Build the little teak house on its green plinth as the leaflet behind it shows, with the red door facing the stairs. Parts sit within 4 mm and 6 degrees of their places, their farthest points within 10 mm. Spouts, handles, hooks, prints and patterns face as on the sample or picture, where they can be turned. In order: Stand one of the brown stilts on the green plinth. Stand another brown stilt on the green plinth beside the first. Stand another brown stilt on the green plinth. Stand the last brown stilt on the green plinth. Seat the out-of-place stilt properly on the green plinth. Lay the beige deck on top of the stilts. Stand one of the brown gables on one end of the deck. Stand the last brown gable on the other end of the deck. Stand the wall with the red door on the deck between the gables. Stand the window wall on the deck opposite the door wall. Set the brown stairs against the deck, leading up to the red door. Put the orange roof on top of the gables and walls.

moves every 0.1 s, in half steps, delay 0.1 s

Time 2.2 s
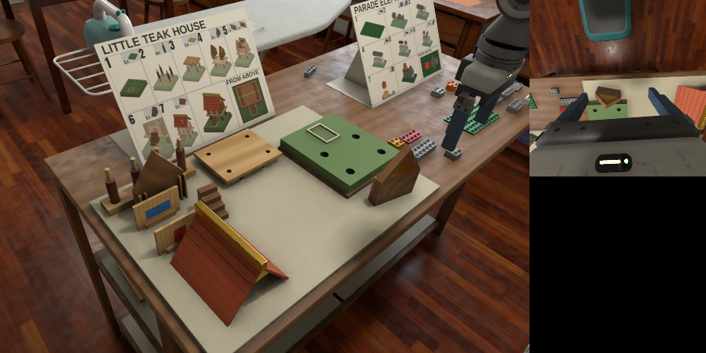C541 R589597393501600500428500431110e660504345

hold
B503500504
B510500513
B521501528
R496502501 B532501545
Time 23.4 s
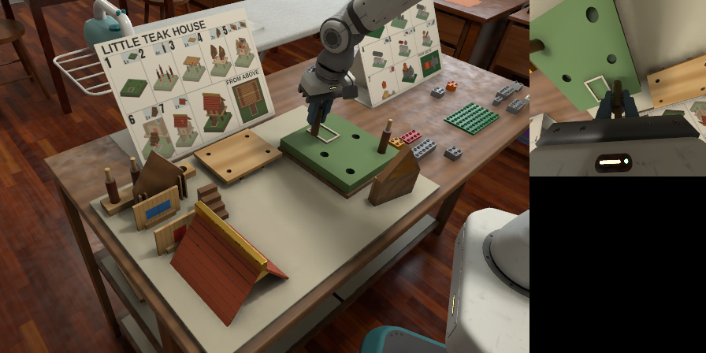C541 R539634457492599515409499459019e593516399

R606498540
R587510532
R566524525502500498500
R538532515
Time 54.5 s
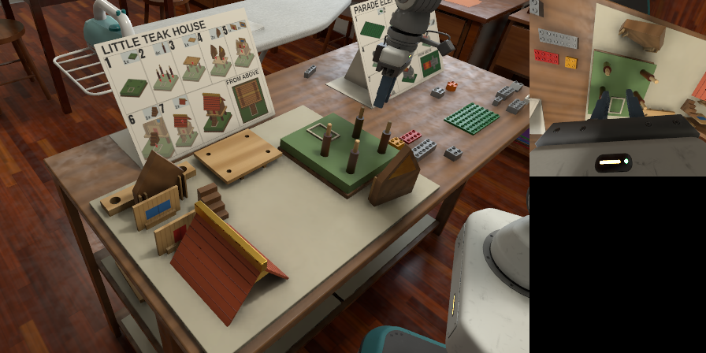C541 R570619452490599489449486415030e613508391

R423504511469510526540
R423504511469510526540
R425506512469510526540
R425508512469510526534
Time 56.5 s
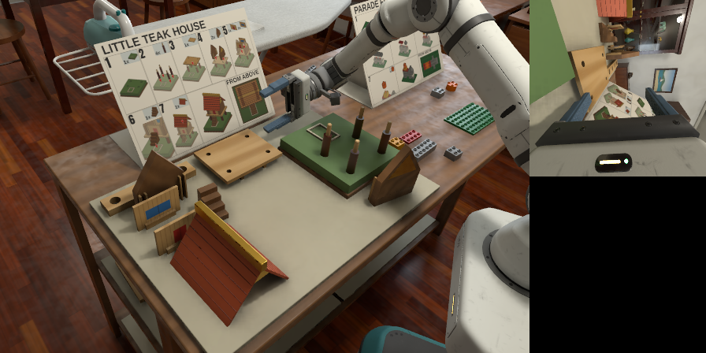C541 R505637465423518439486402489100e583559444

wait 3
R500500500
hold
hold
R500510500
R500522498
R498534498
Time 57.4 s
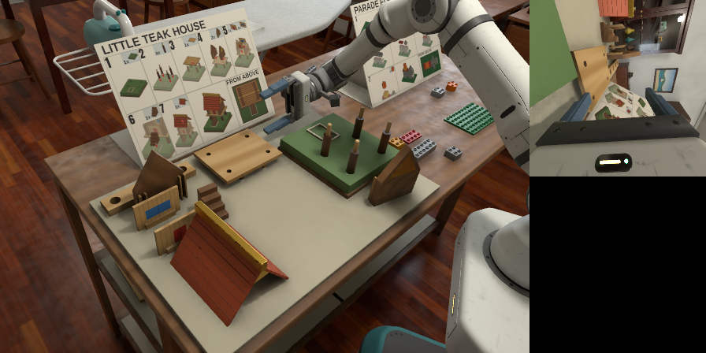C541 R505637465422519440486402488100e583560444

R495536497500500498500
R491528493
R486518488
R480508485
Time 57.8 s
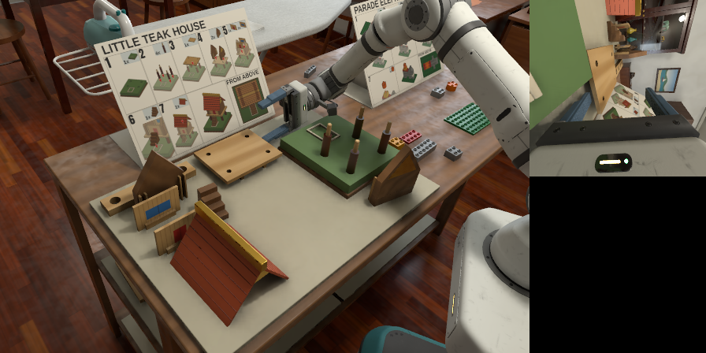C541 R504643464423519440485402488100e581564445

R475504481
R475500481
R479500483
R488498489
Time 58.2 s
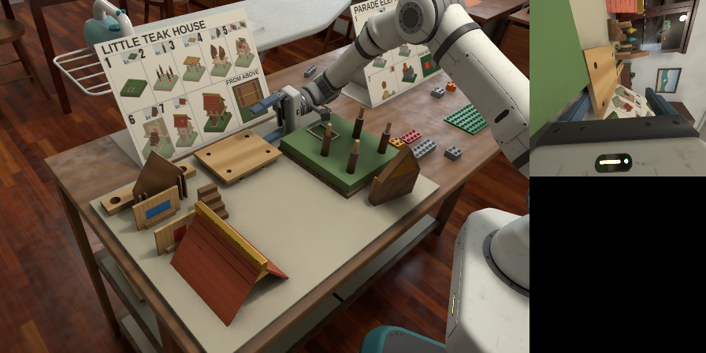C541 R499645460423519440485402488100e578564444

hold
hold
R500500500498500500460
R500500500498500500460
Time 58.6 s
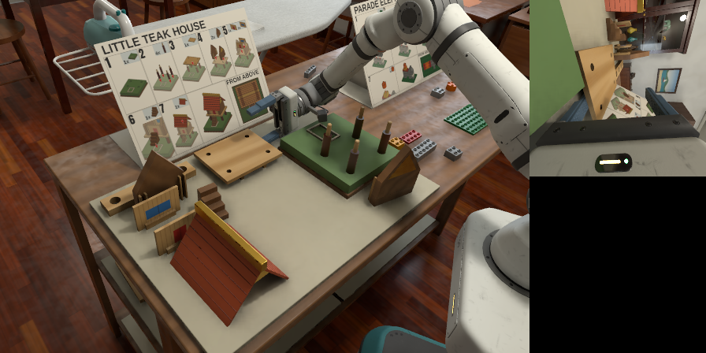C541 R498645459423519440485402488100e577564443

R500500500500500500460
R500498500500500500460
R500498500500500500460
R500500500500500500460
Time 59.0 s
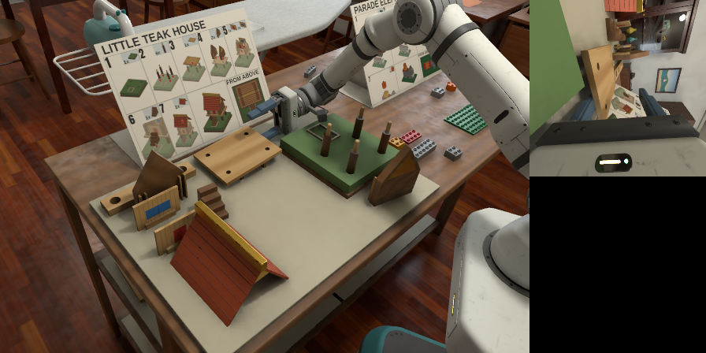C541 R498645459423519440485402489072e577564443

R500500500500500500460
R500500500500500500460
R500500500500500500460
R500500500500500500460
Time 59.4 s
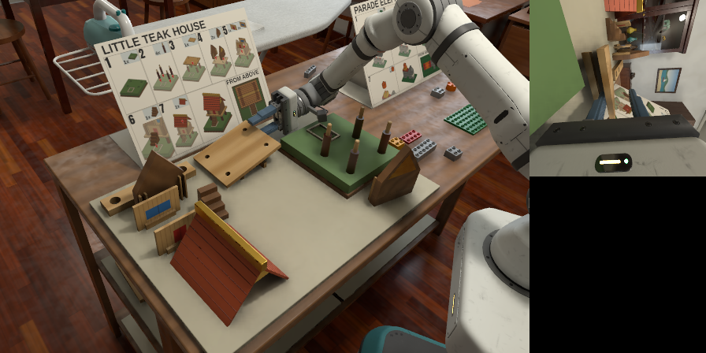C541 R498645459423519440485402489040e577565443

hold
hold
hold
hold
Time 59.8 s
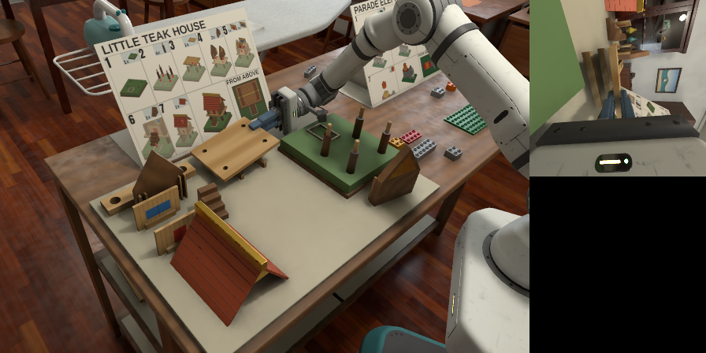C541 R498645459423519440484402489010e577565443

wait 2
R502484500
R504470501
R515450508
R530442516498500502500
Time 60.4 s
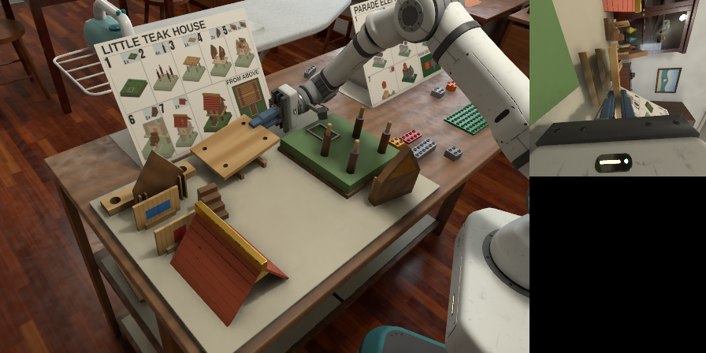C541 R498644459423519440484402489010e577562443

R554438527497500506500
R575448532495500507500
R591454530493500507500
R596458523493500507500
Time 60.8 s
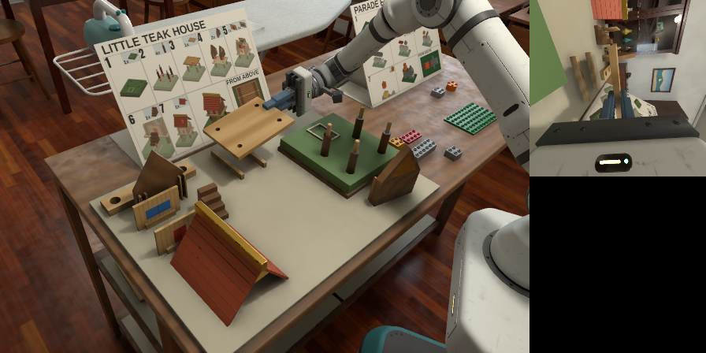C541 R508632464422516440487401490010e585556443

R603462512493500507500
R604466504495500507500
R606470493495498507500
R607474485495498507500
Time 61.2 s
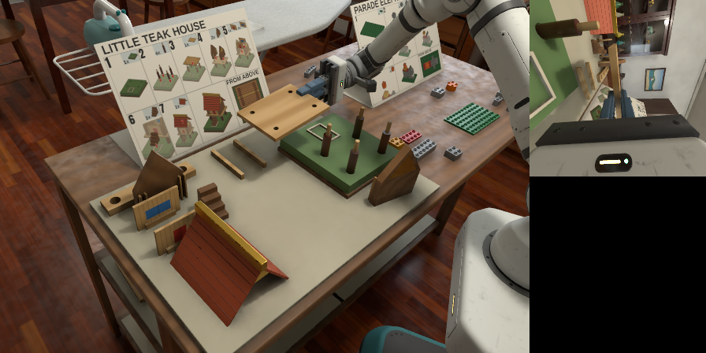C541 R525625467421511439491401494010e597550444

R609480483493500507500
R608486481493500507500
R609492483495498507500
R603498484495498505500
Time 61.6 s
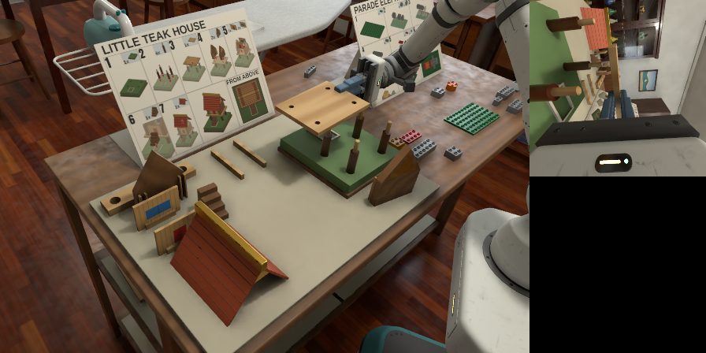C541 R547620465421505439495400498010e609544444

R587514488495500505500
R564528493497500505500
R536534497
R514530500
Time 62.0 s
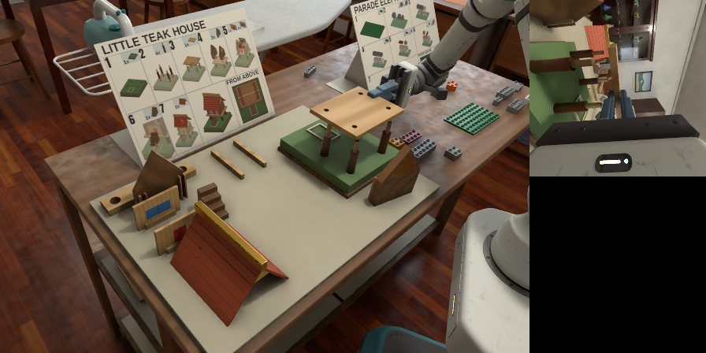C541 R566621462421500439499400501010e619545446

R504518499
hold
R500500500
hold
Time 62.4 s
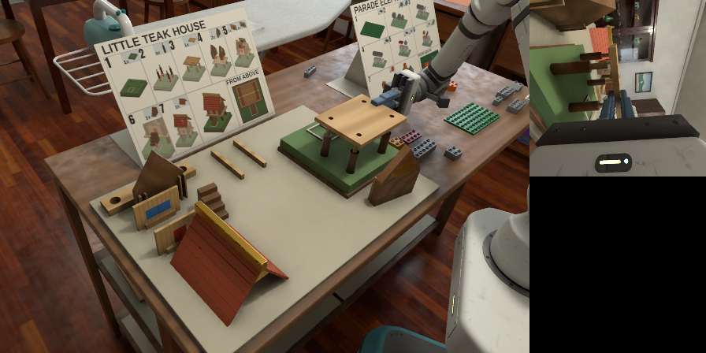C541 R569626462421500439499400501010e620548448

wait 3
R500500500498500500500
R500500502
R500504502
R500506500
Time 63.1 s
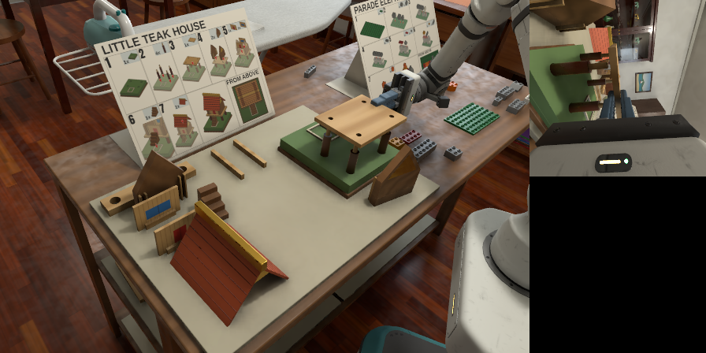C541 R569626462421500439499400502010e620548448

R500508500
R500508500
R502512500
R502514500
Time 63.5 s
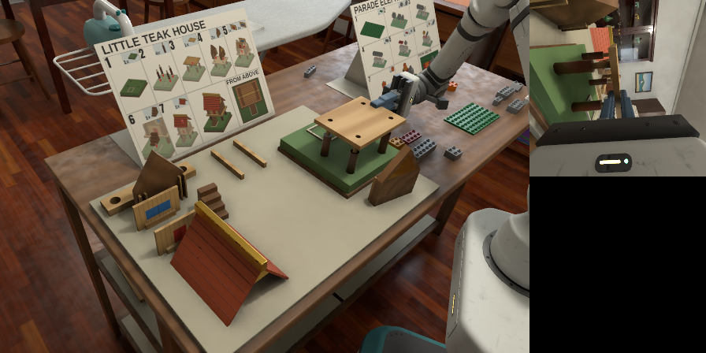C541 R569627462421499439499400502010e620549449

R500520500
R500522500
R500524500
R500522502
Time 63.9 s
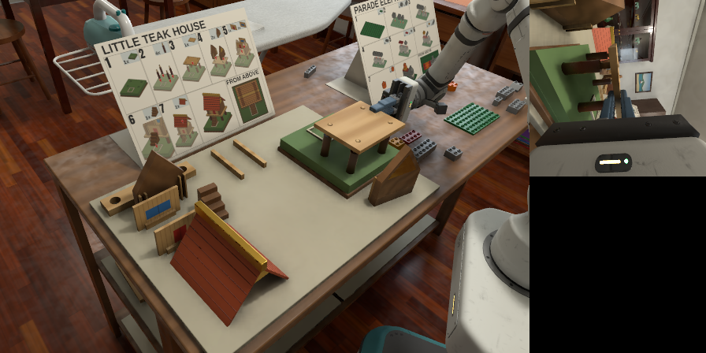C541 R569631462421498439500400503010e620552451

R500520502504502497500
R498516502
R498512502
R498508502
